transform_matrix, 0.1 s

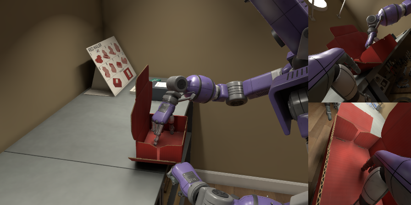R 562 55 814, 2 1 -100, 20 98 2, 69, tips 16 -12 122, 14 100 125, 6 43 75, -10 40 66. L 411 297 815, 54 -42 -73, -56 47 -68, 38, tips 16 -10 125, 16 -83 128, 6 -44 70, -10 -40 62. Base. Camera 152 1011 1385, 40 -84 -37, -90 -43 0
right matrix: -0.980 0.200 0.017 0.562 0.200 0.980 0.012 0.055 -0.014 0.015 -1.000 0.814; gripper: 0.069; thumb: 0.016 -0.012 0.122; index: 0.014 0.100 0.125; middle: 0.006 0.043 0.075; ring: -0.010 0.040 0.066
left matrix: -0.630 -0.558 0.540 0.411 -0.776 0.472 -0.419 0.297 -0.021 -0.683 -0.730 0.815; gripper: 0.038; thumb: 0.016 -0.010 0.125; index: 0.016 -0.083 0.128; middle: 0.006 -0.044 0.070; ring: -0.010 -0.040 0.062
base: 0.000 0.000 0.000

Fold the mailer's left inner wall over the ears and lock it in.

right matrix: -0.979 0.202 0.009 0.562 0.202 0.979 0.009 0.053 -0.007 0.010 -1.000 0.805; gripper: 0.054; thumb: 0.018 -0.008 0.123; index: 0.015 0.091 0.127
left matrix: -0.722 -0.543 0.428 0.423 -0.692 0.568 -0.445 0.290 -0.002 -0.618 -0.786 0.838; gripper: 0.036; thumb: 0.016 -0.013 0.125; index: 0.015 -0.082 0.127; middle: 0.006 -0.044 0.067; ring: -0.010 -0.041 0.059
